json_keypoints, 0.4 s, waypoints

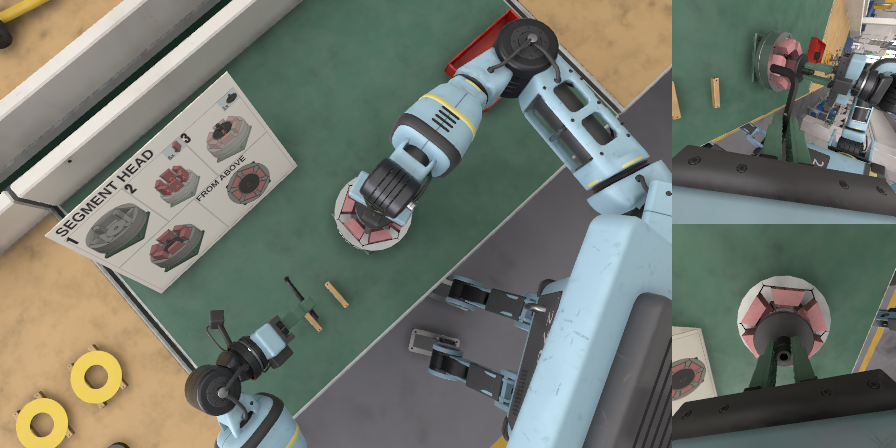R 428 -198 152, 0 0 -100, -98 21 -1, 19. L 501 21 213, -46 -74 -50, -30 -40 87, 7. Base. Camera 470 -53 1042, 3 -10 -99, -96 -30 0
{"right": {"points": [427.4, -197.3, 271.9, 447.0, -202.0, 152.0, 408.9, -193.7, 151.8]}, "left": {"points": [555.7, 108.9, 272.6, 497.1, 15.1, 224.2, 505.0, 26.0, 201.0]}, "base": [0.0, 0.0, 0.000]}

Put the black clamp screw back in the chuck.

{"right": {"points": [427.1, -197.9, 254.0, 437.6, -200.1, 134.0, 417.6, -195.7, 134.0]}, "left": {"points": [555.3, 108.8, 272.7, 497.7, 16.3, 221.3, 503.6, 24.4, 204.0]}, "base": [0.0, -0.1, 0.000]}
